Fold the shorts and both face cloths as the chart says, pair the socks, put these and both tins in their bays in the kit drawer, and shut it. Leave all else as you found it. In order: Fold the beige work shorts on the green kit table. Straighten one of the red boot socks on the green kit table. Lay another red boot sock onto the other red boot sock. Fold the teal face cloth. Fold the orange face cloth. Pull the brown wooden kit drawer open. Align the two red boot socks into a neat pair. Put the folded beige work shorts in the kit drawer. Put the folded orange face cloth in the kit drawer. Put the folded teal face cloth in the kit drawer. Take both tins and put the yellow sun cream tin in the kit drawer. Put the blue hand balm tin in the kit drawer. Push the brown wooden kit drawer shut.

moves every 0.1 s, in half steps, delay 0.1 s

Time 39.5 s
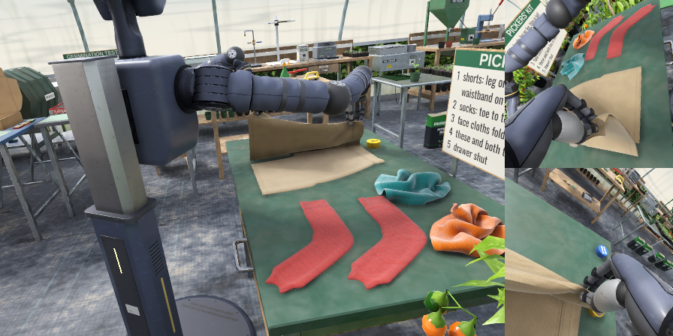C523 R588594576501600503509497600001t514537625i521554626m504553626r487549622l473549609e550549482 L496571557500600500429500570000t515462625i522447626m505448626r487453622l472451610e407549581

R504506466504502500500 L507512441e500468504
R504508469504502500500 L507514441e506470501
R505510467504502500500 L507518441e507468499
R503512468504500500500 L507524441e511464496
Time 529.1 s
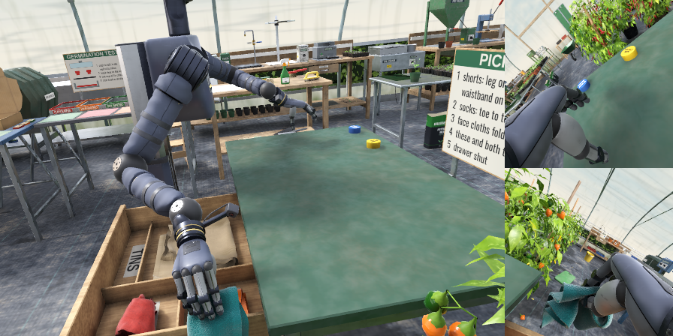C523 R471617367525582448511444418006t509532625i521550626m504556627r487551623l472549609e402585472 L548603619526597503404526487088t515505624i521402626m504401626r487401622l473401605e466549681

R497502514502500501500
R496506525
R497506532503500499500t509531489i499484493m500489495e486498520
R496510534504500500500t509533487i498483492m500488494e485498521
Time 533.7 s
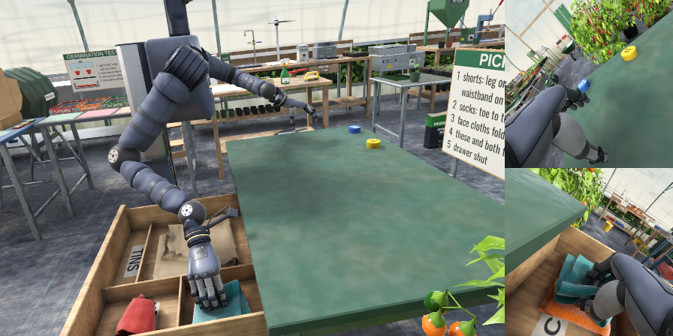C523 R466648406521595476513473405033t515522625i521569626m504571625r487574623l471575611e393582488 L548603619526597503404526487088t515505624i521402626m504401626r487401622l473401605e466549681

Rt500498500i500504499m500503500r501501499
Ri501500500m500498500
Rm500498500r500498501l500501500
hold
R500504504
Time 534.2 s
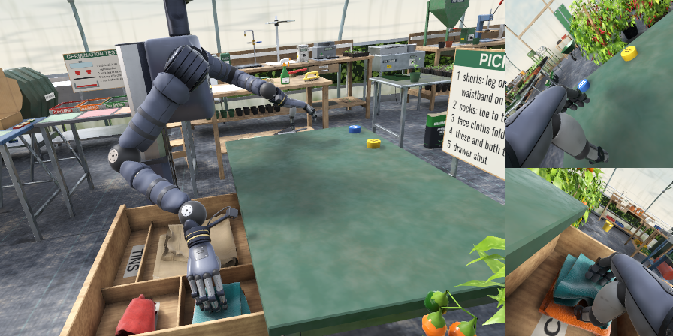C523 R466648406521595476513473405051t515514624i521579625m504580625r488580621l473582609e393582488 L548603619526597503404526487088t515505624i521402626m504401626r487401622l473401605e466549681

R500508509
R498506508504500502500
R500502504508500502500
R499500502511500501500
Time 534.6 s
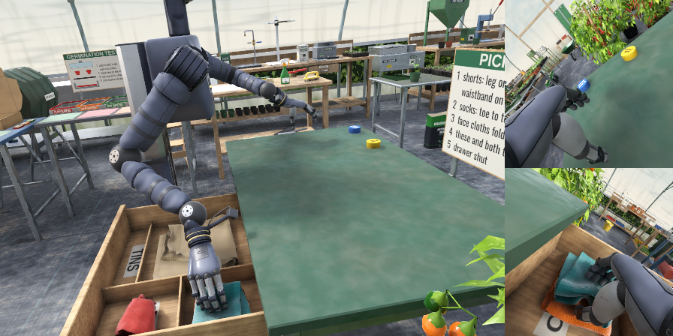C523 R466649407521595477513474404050t515514624i521579625m504580625r488580622l473582609e393582489 L548603619526597503404526487088t515505624i521402626m504401626r487401622l473401605e466549681

R498502504511500501500m500499500
R499502506508500502500
R499500506508500502500
R499500506506500501500
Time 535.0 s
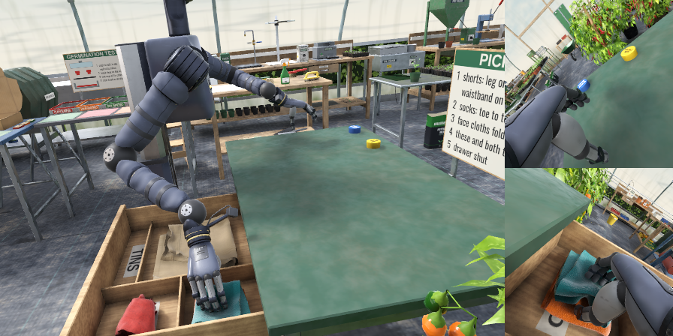C523 R466649408520597483514481403050t515514624i521579625m504580625r488580622l473582609e391580485 L547603619526597503404526487088t515505624i521402626m504401626r487401622l473401605e466549681

R500500504504500500500r499499499
R500500504504500500500
R499500506506500501500
hold
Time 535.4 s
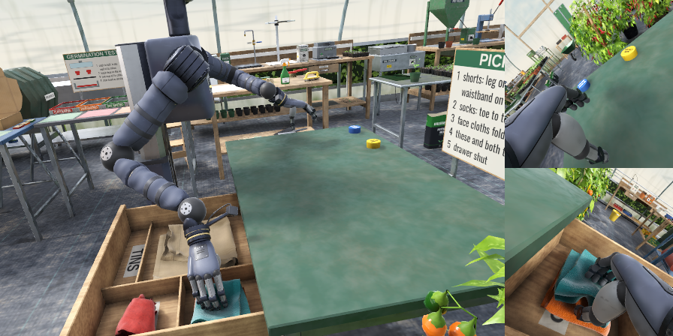C523 R465649409519597487514484402050t515514624i521579625m504580625r487580621l473582609e390578483 L547603619526597503404526487088t515505624i521402626m504401626r487401622l473401605e466549681

R498500504504500500500
R499502506m500499501
R499502506502500501500i499500501r500500501
hold
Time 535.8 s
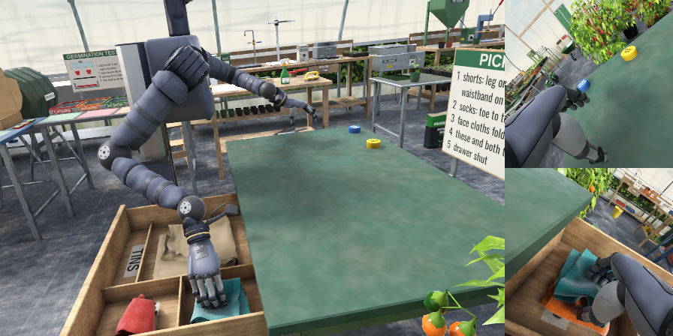C523 R465649411519598490514488402050t515514624i521579625m504580625r487580621l473582609e389577481 L548603619526597503404526487088t515505624i521402626m504401626r487401622l473401605e466549681

R499500502
Rr501499500
Ri500499499m500498499
hold
R500496500
R500490500i501500500r500499500
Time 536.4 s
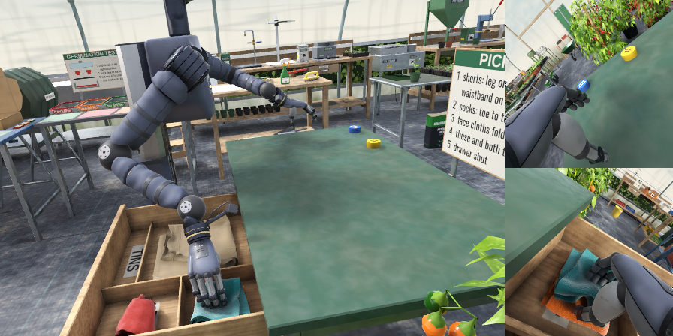C523 R465649411519598490514488402050t515514624i520579625m504579625r488580622l473582609e389577482 L547603619526597503404526487088t515505624i521402626m504401626r487401622l473401605e466549681

R500480500
R498470499498500499500
R498464499m500501500
R500462500498500499500e486482493
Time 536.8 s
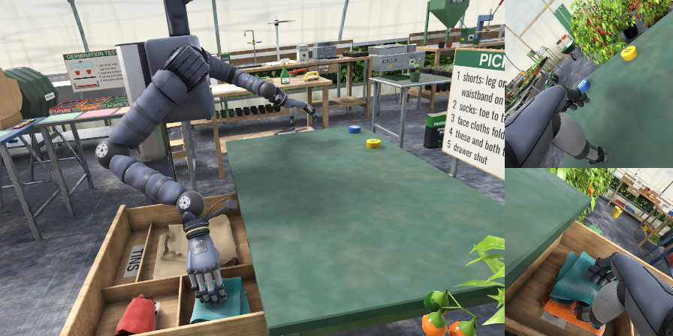C523 R465644411519598490514487402049t515514624i521579625m504578625r488579622l473582609e387575482 L548603619526597503404526487088t515505624i521402626m504401626r487401622l473401605e466549681

R502460501497498501500r500501500e485480490
R503460504497496501500e486478493
R504464504e487480494
R503466504498498499500
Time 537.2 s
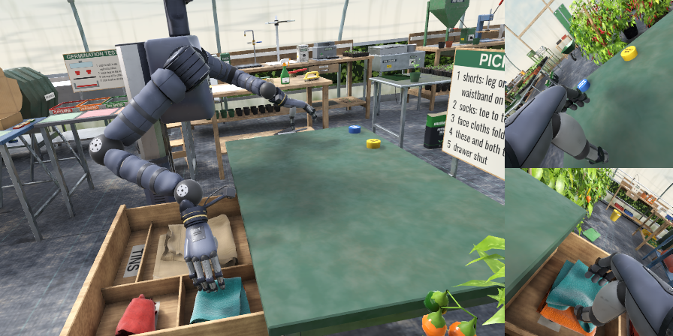C523 R465636411519598489515486402050t515514624i521579625m504579625r488580622l473582609e384571480 L548603619526597503404526487088t515505624i521402626m504401626r487401622l473401605e466549681

R503472504498498499500
R502482505
R501490503500498500500
hold
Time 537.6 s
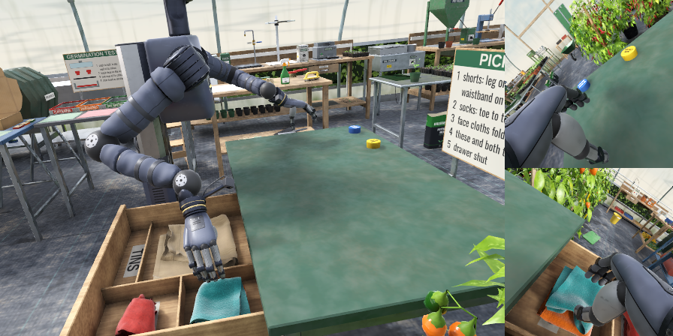C523 R466630412519597488516485403050t515514624i521579625m504579625r488580622l473582609e383568480 L548603619526597503404526487088t515505624i521402626m504401626r487401622l473401605e466549681

hold
hold
R500502496496500500500
R501506489491502500500
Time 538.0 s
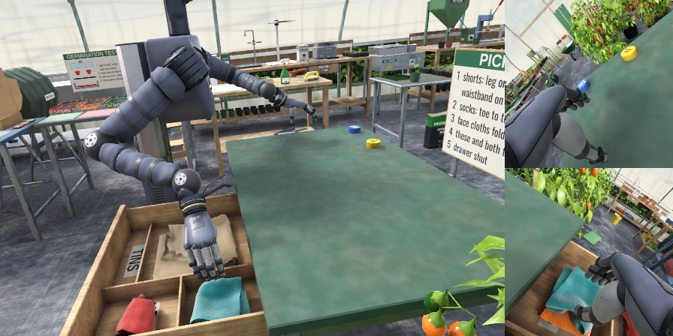C523 R466629412519597488517484403050t515514624i521579625m504579625r488580622l473582609e382568479 L548603619526597503404526487088t515505624i521402626m504401626r487401622l473401605e466549681

R503510486487504500500
R503512481482504500500
R502514483479504501500e522536531
R502518487479506501500e520530528
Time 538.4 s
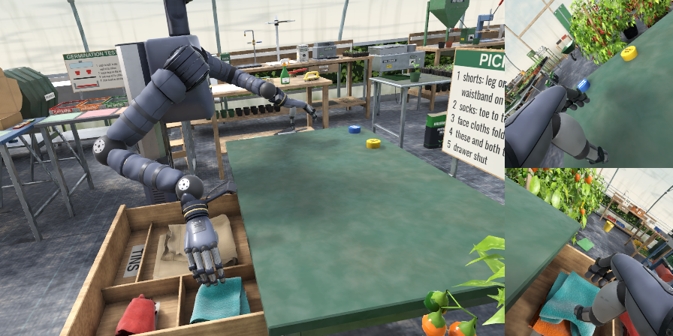C523 R466631408519595476515473405050t515514624i521579625m504579625r488580622l473582609e385573484 L548603619526597503404526487088t515505624i521402626m504401626r487401622l473401605e466549681

R501520494e513518513
R501522498496500500500e506508501
R500524500e504506500
R499526502
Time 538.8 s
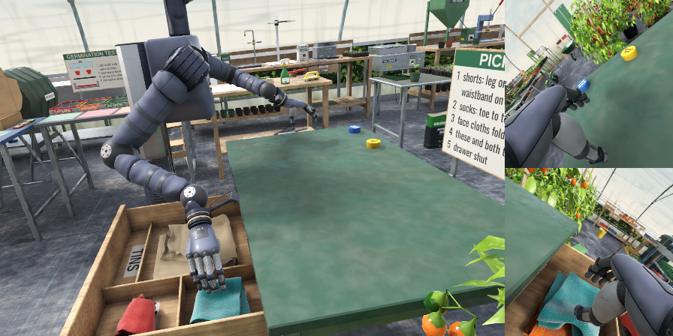C523 R466636407518593468513466407050t515514624i521579625m504579625r488580622l473582609e388578487 L548603619526597503404526487088t515505624i521402626m504401626r487401622l473401605e466549681

R501526503
R500528500
R500528500
R500526500
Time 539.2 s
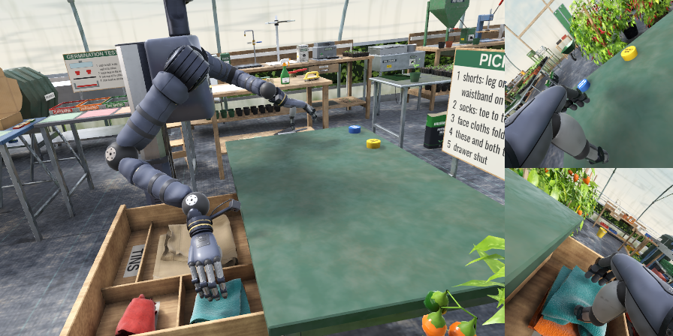C523 R466642407518593468513466407050t515514624i521579625m504579625r488580622l473582609e391580489 L548603619526597503404526487088t515505624i521402626m504401626r487401622l473401605e466549681

R500522500
R500516500
R499510502
Rt499499500
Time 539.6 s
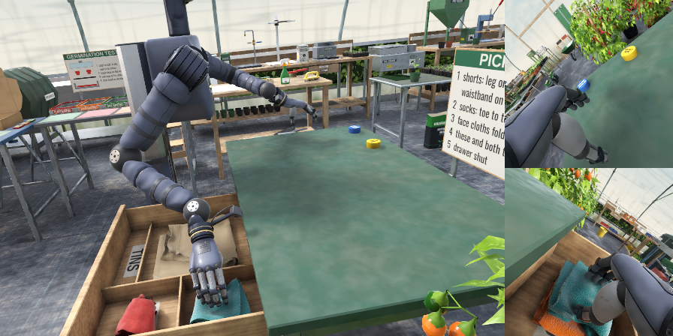C523 R467646407518593468513466407049t516515624i521579625m504579625r488580622l473582609e393583490 L548603619526597503404526487088t515505624i521402626m504401626r487401622l473401605e466549681

hold
Rt499498500
hold
R501494498t498497500
R501486498
R498478499t498497500
